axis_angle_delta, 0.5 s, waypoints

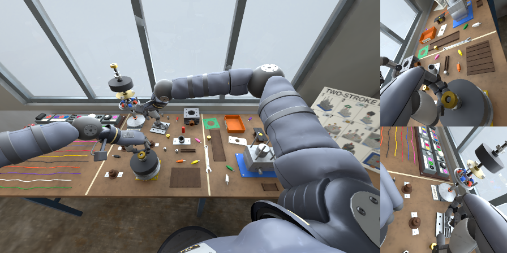R 603 -50 971, 0 0 -100, 87 49 0, 22, tips 17 21 107, 17 73 108, 6 43 74, -10 40 66, -21 39 60. L 488 32 920, 1 0 -100, -8 100 -1, 6, tips 2 -39 119, 24 -63 126, 6 -56 123, -10 -43 56, -21 -42 51. Base. Head -24 45. Camera 128 -34 1386, 64 -29 -71, -41 -91 0

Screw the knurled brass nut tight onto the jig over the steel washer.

right position: -0.2 0.0 0.1; rotation: -0.24 -0.96 -0.16 0.6; gripper: 2.2; thumb: 0.0 0.0 0.0; index: 0.0 0.1 0.0; middle: 0.0 0.0 0.0; ring: 0.0 0.0 0.0; little: 0.0 0.0 0.0
left position: -0.3 0.2 0.1; rotation: 0.68 0.56 0.47 1.0; gripper: 0.0; thumb: 1.5 -2.0 -0.6; index: -0.3 2.2 -0.6; middle: -0.1 1.1 -0.4; ring: 0.0 0.1 0.1; little: -0.1 0.0 0.0
base: 0.0 0.0 0.1
